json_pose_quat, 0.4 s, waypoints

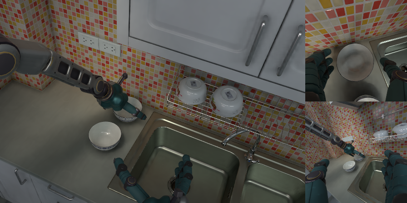R 582 -391 298, 82 57 -8, 53 -80 -27, 202, tips 0 -119 232, 37 116 235, 0 116 235, -37 116 235. L 971 -93 91, 57 -17 -80, -28 -96 0, 182, tips 0 107 232, 37 -104 234, 0 -104 234, -37 -104 234. Camera 66 -541 1156, 66 23 -71, 40 -91 8
{"right": {"position": [0.582, -0.391, 0.298], "rotation": [0.289, -0.724, -0.124, -0.614], "gripper": 0.202, "thumb": [0.000, -0.119, 0.232], "index": [0.037, 0.116, 0.235], "middle": [0.000, 0.116, 0.235], "ring": [-0.037, 0.116, 0.235]}, "left": {"position": [0.971, -0.093, 0.091], "rotation": [0.044, 0.940, -0.134, 0.310], "gripper": 0.182, "thumb": [0.000, 0.107, 0.232], "index": [0.037, -0.104, 0.234], "middle": [0.000, -0.104, 0.234], "ring": [-0.037, -0.104, 0.234]}}

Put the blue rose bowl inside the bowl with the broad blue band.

{"right": {"position": [0.581, -0.391, 0.298], "rotation": [0.289, -0.723, -0.125, -0.614]}, "left": {"position": [0.974, -0.094, 0.077], "rotation": [0.046, 0.939, -0.133, 0.313]}}
